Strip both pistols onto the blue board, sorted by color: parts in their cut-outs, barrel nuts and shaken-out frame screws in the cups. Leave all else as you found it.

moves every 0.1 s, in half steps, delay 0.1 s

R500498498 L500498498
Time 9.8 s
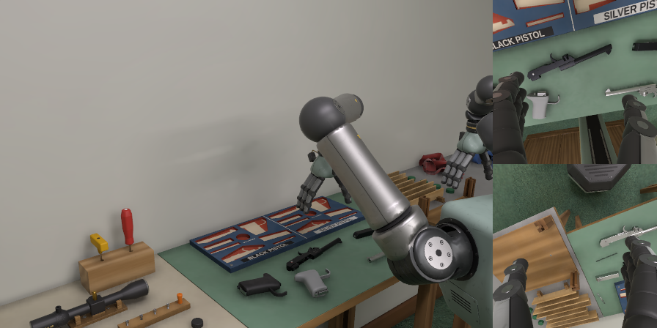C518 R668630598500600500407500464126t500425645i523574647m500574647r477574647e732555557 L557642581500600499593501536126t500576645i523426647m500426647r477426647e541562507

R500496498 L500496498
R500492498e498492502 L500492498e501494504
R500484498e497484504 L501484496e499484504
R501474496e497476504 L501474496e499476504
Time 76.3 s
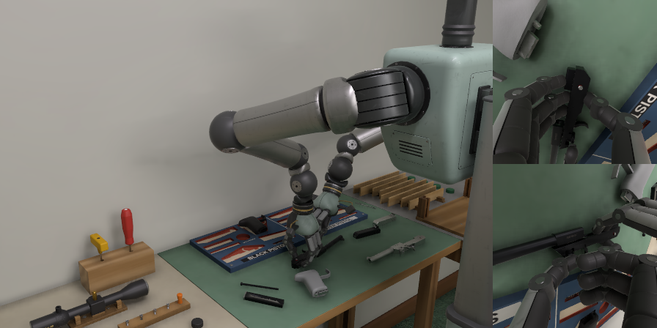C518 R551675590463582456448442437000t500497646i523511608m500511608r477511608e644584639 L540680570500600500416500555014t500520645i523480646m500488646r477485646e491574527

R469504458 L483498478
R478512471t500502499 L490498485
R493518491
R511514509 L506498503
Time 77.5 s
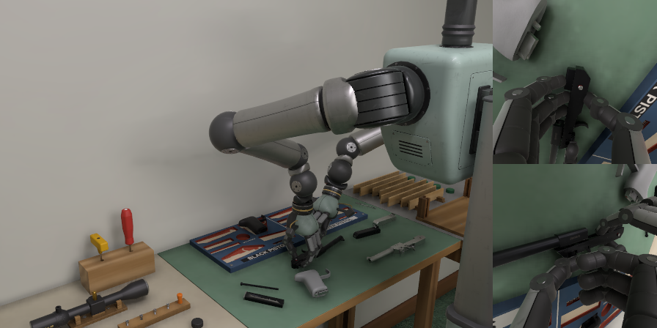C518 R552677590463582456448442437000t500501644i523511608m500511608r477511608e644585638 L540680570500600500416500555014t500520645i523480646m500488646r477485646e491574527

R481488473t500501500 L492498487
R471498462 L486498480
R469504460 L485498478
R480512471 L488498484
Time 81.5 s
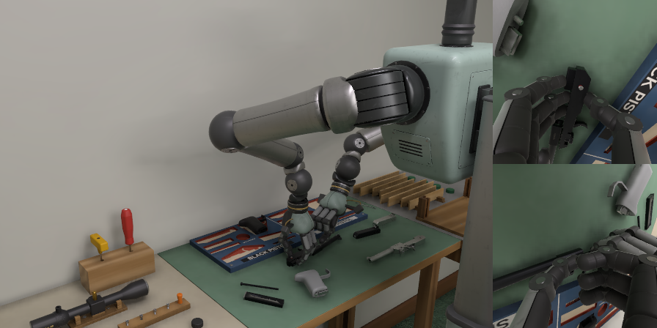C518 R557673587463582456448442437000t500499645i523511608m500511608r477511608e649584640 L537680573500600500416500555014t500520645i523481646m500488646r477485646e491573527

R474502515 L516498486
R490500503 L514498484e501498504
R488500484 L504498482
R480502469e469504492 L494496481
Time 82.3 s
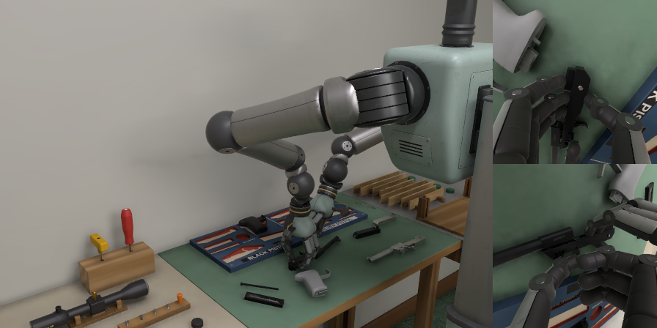C518 R547674584463582456448442437000t500499645i523511608m500511608r477511608e638586637 L537680567500600500416500555014t500520645i523480646m500488646r477485646e489573524

R513516510 L506498503
R522510519 L511498509
R525508523t500496502 L513498512
R525506525t500494503 L514498514
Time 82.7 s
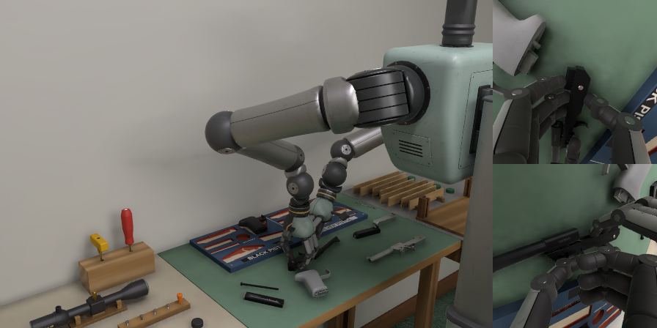C518 R547677584463582456448442437000t500504643i523511608m500511608r477511608e638587636 L537680567500600500416500555014t500520645i523480646m500488646r477485646e489573524

R527504526 L514498514
R525502523t500492504 L512498514
R520490517t500491504 L509498507
R511478508t500490505
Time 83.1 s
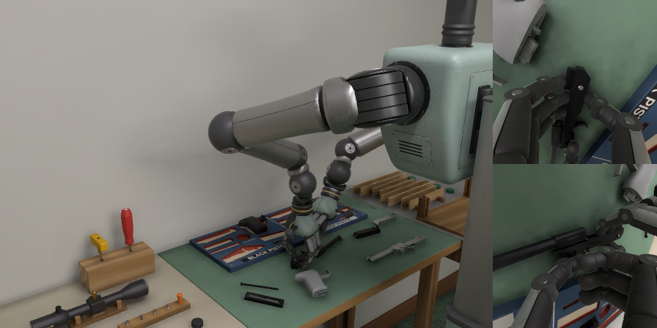C518 R551678589463582456448442437000t500505643i523511608m500511608r477511608e643586638 L539680569500600500416500555014t500520645i523480646m500488646r477485646e491573527

R495480491t500493503 L499498496
R481486475t500499500 L493498489
R471496462t500503499 L486498480
R467504457e457508486 L483498476
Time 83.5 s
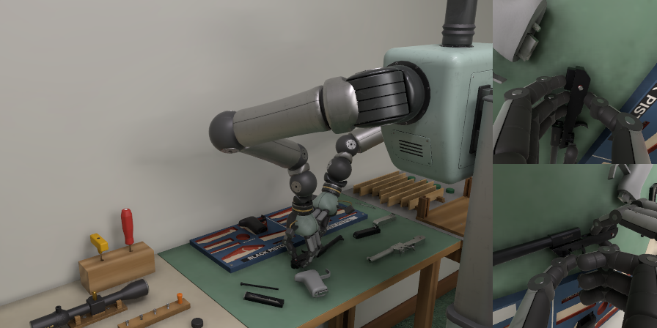C518 R551675589463582456448442437000t500496647i523511608m500511608r477511608e643585638 L539680570500600500416500555014t500520645i523480646m500488646r477485646e491573526

R478514469t500503499 L488498482t500474489m500515493
R493522491 L497498494
R511516509 L505498505
R523510521 L511498511
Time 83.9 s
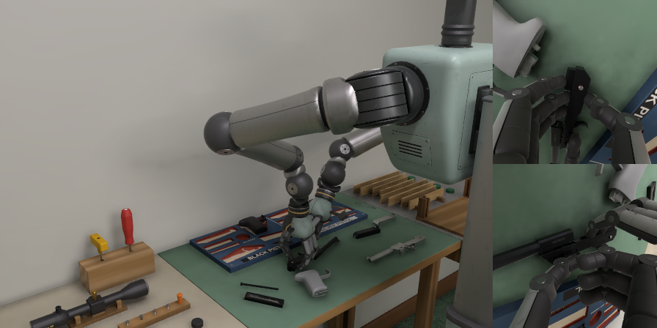C518 R545677582463582456448442437000t500502645i523511608m500511608r477511608e637587636 L536680566500600500416500555014t500520645i523480646m500488646r477485646e489573523

R525508525t500496502 L512498514
R525506525t500494502 L514498514
R527504526t500493503 L513498512
R525502523 L513498512
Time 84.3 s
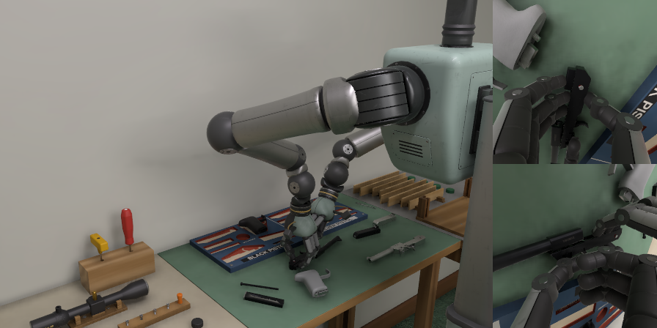C518 R548678586463582456448442437000t500506643i523511608m500511608r477511608e641586637 L538680568500600500416500555014t500520645i523480646m500488645r477485645e490573525

R520490517t500491504 L511498509
R509478505t500490505 L506498503
R495478491t500494503 L499498494
R481486475t500500501 L492498487
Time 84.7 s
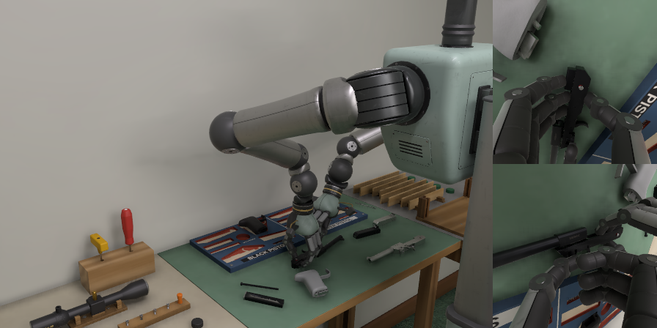C518 R552676590463582456448442437000t500499645i523511608m500511608r477511608e644584639 L540680570500600500416500555014t500520645i523480646m500488645r477485645e491574527

R471496462t500503499 L486498480
R467504457 L483498478
R478514469 L488498484t500473488i500517495r500514495
R495522491
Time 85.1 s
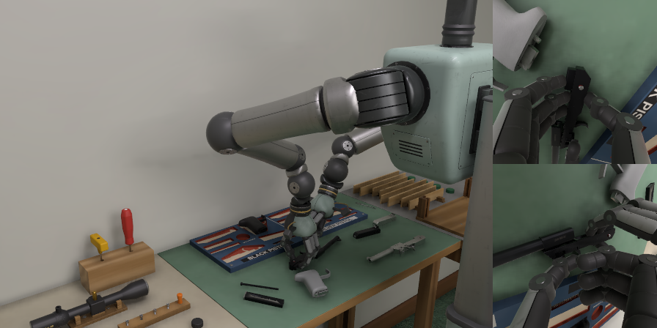C518 R547675584463582456448443437000t500499646i523511608m500511608r477511608e639586637 L537680567500600500416500555014t500520645i523480646m500488645r477485645e489573524

R511518509e500500500 L506498503
R522510519 L511498509
R525508523 L512498514
R525506525t500494502 L514498516
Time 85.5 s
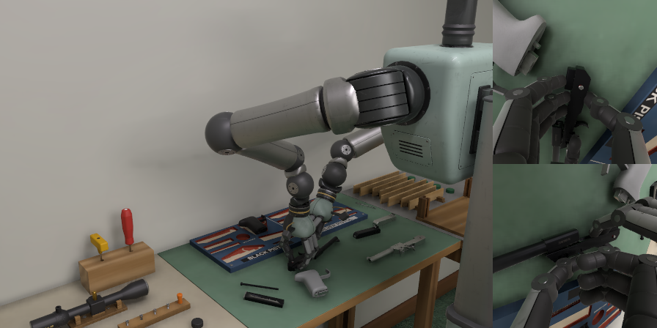C518 R547677584463582456448443437000t500505643i523511608m500511608r477511608e638586636 L537680567500600500416500555014t500520645i523480646m500488645r477485646e489573524

R527504528t500493503 L514498514
R525502525t500492504 L513498512
R518490516t500491504 L511498508
R512478504t500490505
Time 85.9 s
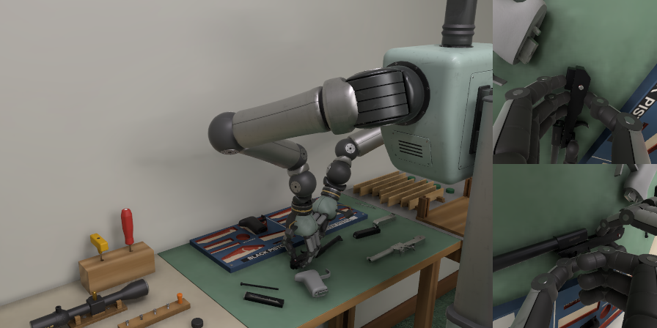C518 R551678589463582456448442437000t500505642i523511608m500511608r477511608e643585638 L539680569500600500416500555014t500520645i523480646m500488645r477485646e491574526

R512480483t500493503
R515490464t500499500
R517500460t500503499
R518506470
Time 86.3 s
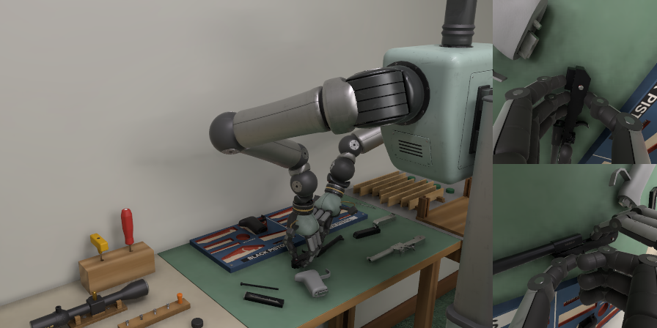C518 R554675587463582456448442437000t500497646i523511608m500511608r477511608e645585639 L540680570500600500416500555014t500520645i523480646m500488645r477485646e491574527

R512516483 L500498500
R505522495
R502514498 L498498502
L496498503
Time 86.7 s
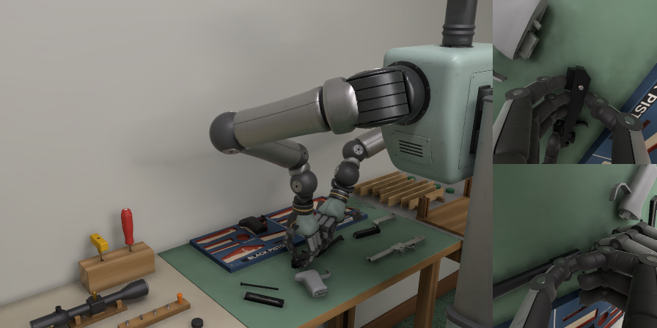C518 R556677582463582456448442437000t500501645i523511608m500511608r477511608e646587638 L540680570500600500416500555014t500520645i523480646m500488645r477485646e491574527

Rt500496501 L496498503
L496498503
Rt500494502 L496498503
L496498503
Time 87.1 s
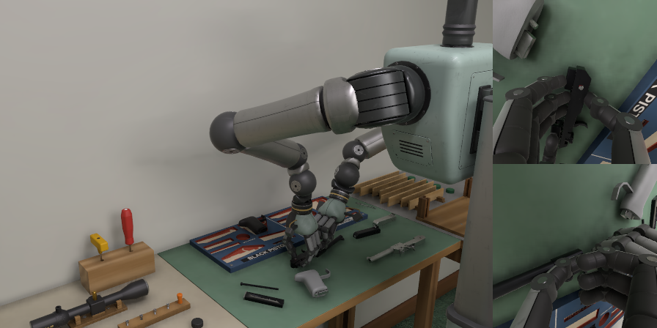C518 R556677583463582456448443437000t500504643i523511608m500511608r477511608e647587638 L539680571500600500417500555014t500520645i523481646m500488646r477485646e491574527

Rt500493503 L496498503
R500504498t500493504 L496498503
R500502498t500492504 L496498503i500516494m500514494r500516493
R502500498t500492504 L494498503
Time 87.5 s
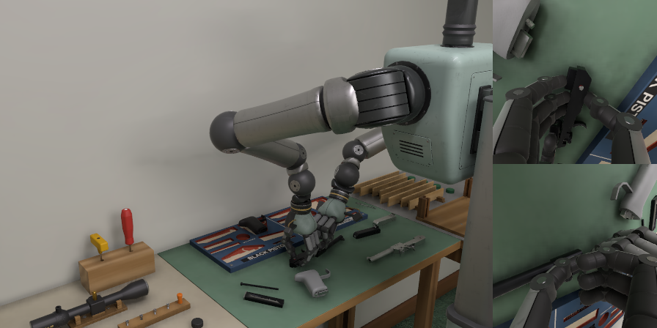C518 R556677583463582456448443437000t500503643i523511608m500511608r477511608e646587638 L539680571500600499417500555014t500520645i523481646m500488646r477484647e491574527

R502496498 L494498503
R504490501t500493502 L494498503
R508480513 L494498503
R511474526t500499500e510474513 L496498503
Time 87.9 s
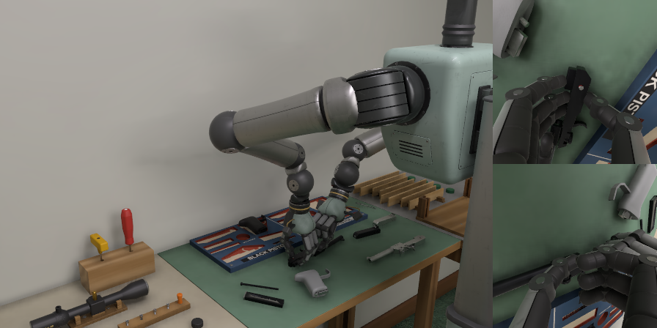C518 R556676583463582456448443437000t500497646i523511608m500511608r477511608e647587638 L537680572500600500417500555014t500520645i523481646m500488646r477484646e491573527

R508482519t500504499 L498498502
Rt500505498
hold
R500498500
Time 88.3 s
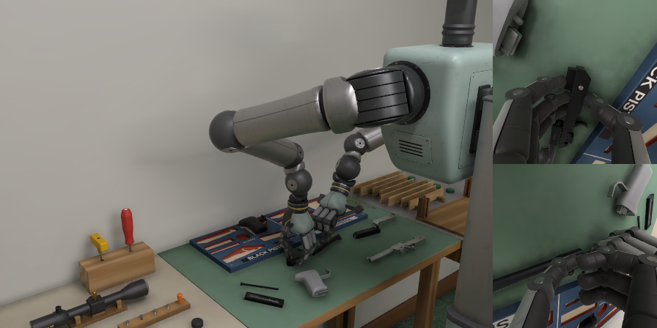C518 R557673586463582456448442437000t500496646i523511608m500511608r477511608e649583640 L537680573500600500417500555014t500520645i523481646m500488646r477485646e491573527

R498498502 L503498496
R480500514 L507498493
R465502522 L514498488
R474502515 L516498486e501498504
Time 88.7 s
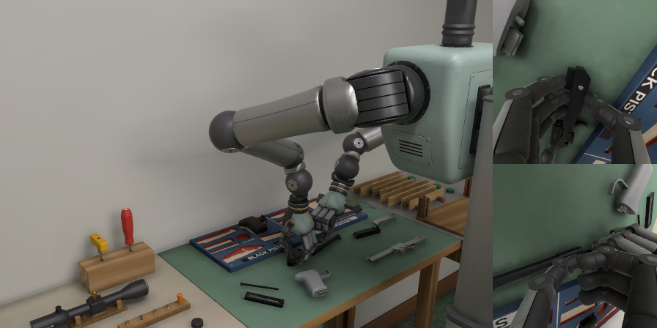C518 R555673588463582456448442437000t500499645i523511608m500511608r477511608e647583640 L537680572500600500416500555014t500520645i523480646m500488646r477485646e491573527

R490502503 L514498484
R490500483 L506498483
R480502469 L494498481
R473504462 L486498480
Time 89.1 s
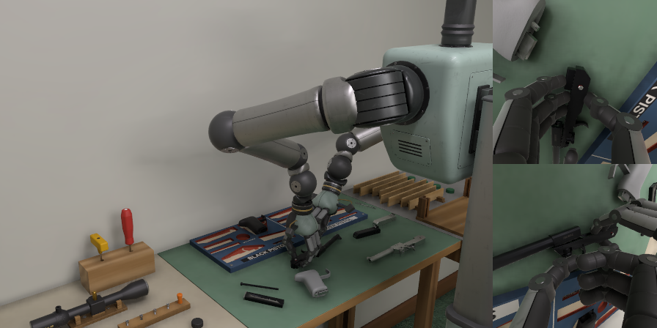C518 R551674590463582456448443437000t500499645i523511608m500511608r477511608e643583639 L539680570500600500416500555014t500520645i523480646m500488646r477485646e491573527

R472506464 L486498482
R483514478 L492498487
R497522494 L499498496
R511516509 L505498505
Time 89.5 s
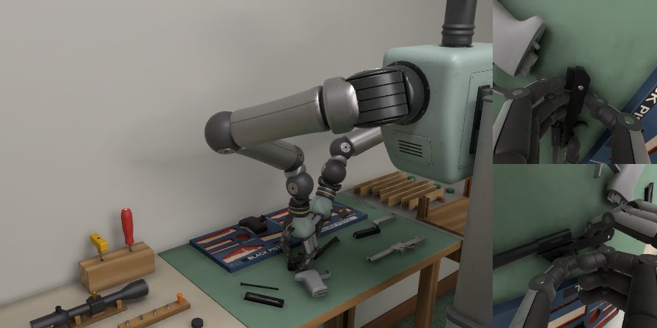C518 R546675582463582456448442437000t500499645i523511608m500511608r477511608e637587636 L537680566500600500416500555014t500520645i523480646m500488646r477485646e489573523

R522510519 L511498509
R525508523t500496502 L513498512
R525506525t500494503 L514498514
R525504525t500493504 L514498514
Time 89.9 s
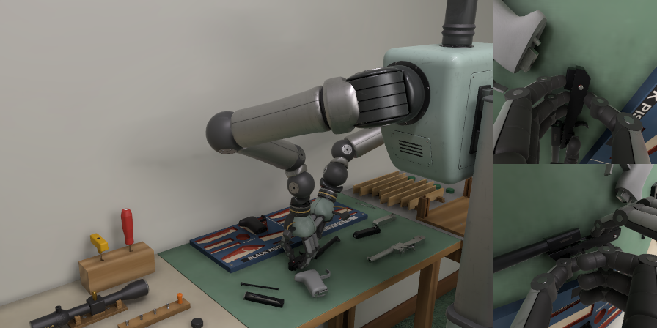C518 R548678585463582456448442437000t500505642i523511608m500511608r477511608e640587637 L538680567500600500416500555014t500520645i523480646m500488646r477485646e490573525

R525502523t500492504 L514498514
R520490517t500491505e513486510
R511478508t500490505e505482511
R495478491 L499498496
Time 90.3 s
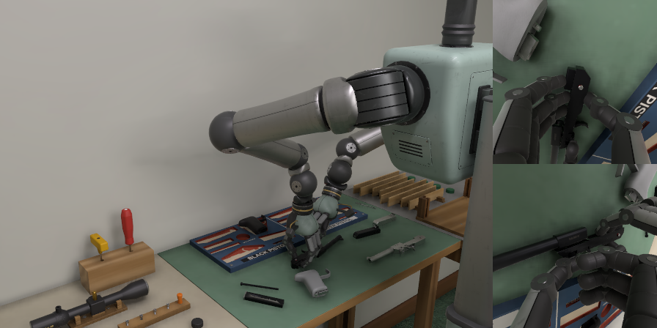C518 R551677589463582456448442437000t500504643i523511608m500511608r477511608e644585638 L540680570500600500416500555014t500520645i523480646m500488646r477485646e491574527

R481488475t500499500 L491498489
R471496462t500503499 L485498480
R469504458t500504498 L483498476
R480514471 L490498485
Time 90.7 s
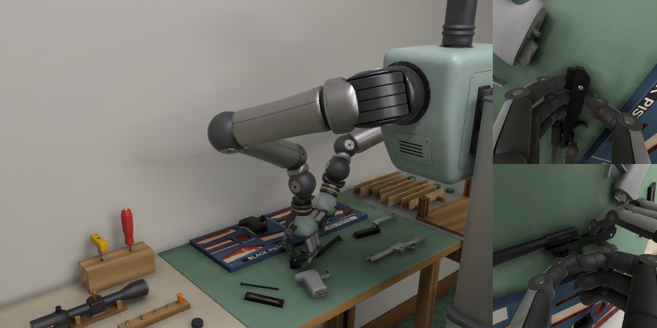C518 R548674586463582456448442437000t500497646i523511608m500511608r477511608e640585638 L538680568500600500416500555014t500520645i523480646m500488646r477485646e490573525

R493522489
R511516509 L506498503
R521510521t500498501 L511498509
R525508523 L513498512
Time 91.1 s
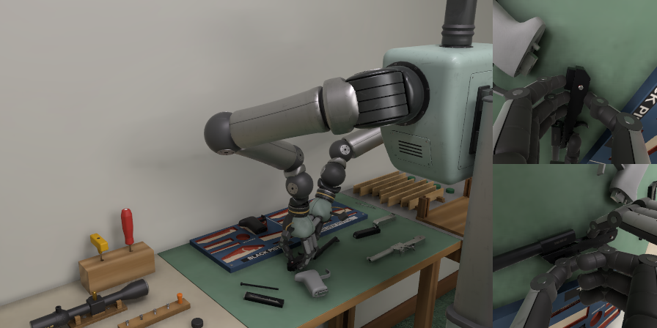C518 R546677583463582456448443437000t500504643i523511608m500511608r477511608e638587636 L537680566500600500416500555014t500520645i523480646m500488646r477485646e489573523

R525506525t500494503 L514498516
R527504526 L514498514
R525502523t500492504 L513498512
R520490519t500491504 L509498507
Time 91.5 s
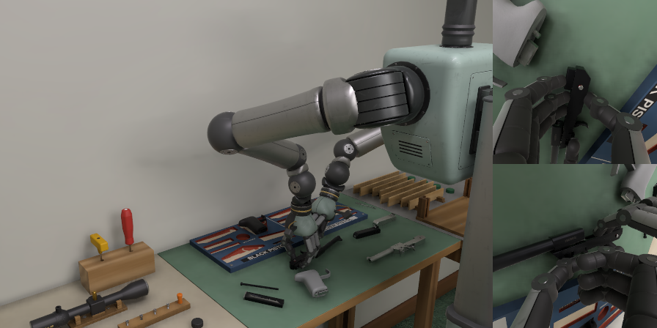C518 R550678588463582456448442437000t500505642i523511608m500511608r477511608e642586637 L539680569500600500416500555014t500520645i523480646m500488646r477485646e491574526

R509478507t500490505e505482509
R495478491t500493503e489486505 L499498496
R483486476t500499500 L494498487
R473498462t500503499 L486498480
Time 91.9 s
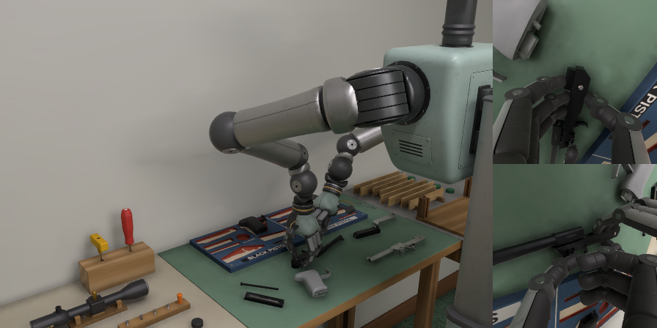C518 R551675590463582456448442437000t500497646i523511608m500511608r477511608e643584639 L540680570500600500416500555014t500520645i523480646m500488646r477485646e491574527

R467504457 L483498478
R480514471 L488498484
R495522491
R511516509 L506498503
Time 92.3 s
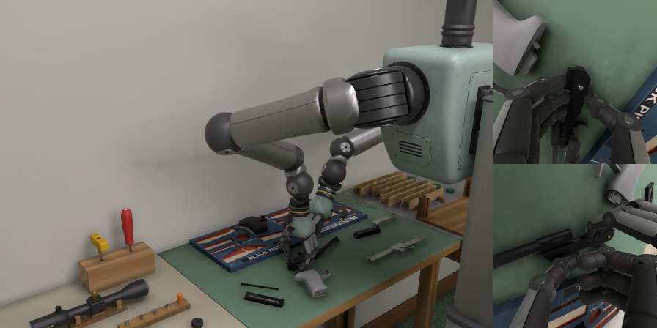C518 R545676582463582456448443437000t500499646i523511608m500511608r477511608e637586636 L537680566500600500416500555014t500520645i523480646m500488646r477485646e489573523

R522510519 L511498509
R523508523t500496501 L512498514
R525506525t500495502 L514498514e509496521
R525504525t500493503 L512498514e508496519
